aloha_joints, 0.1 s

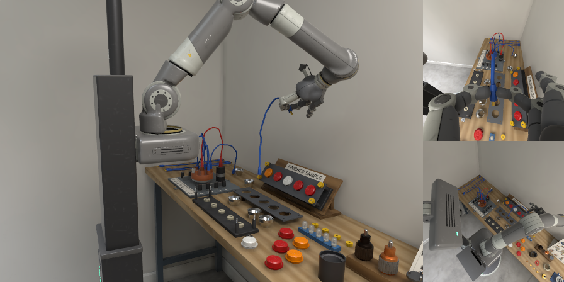R joints 18 32 -5 93 7 116 -84, 553 8 449, -17 81 -57, 98 18 -4, 8, tips 0 -17 156, 30 95 176, 0 14 158, -30 106 172. Torso joints 977. Base. Camera -199 -1056 558, 37 91 -18, 93 -38 1
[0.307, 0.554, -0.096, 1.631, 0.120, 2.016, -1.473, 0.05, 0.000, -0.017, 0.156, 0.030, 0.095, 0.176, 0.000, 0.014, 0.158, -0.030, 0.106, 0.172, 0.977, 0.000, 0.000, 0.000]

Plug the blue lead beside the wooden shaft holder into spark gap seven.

[0.244, 0.483, -0.107, 1.793, 0.209, 1.964, -1.485, 0.00, 0.000, -0.001, 0.146, 0.030, 0.095, 0.176, 0.000, -0.013, 0.140, -0.030, 0.108, 0.171, 0.977, 0.000, 0.000, 0.000]
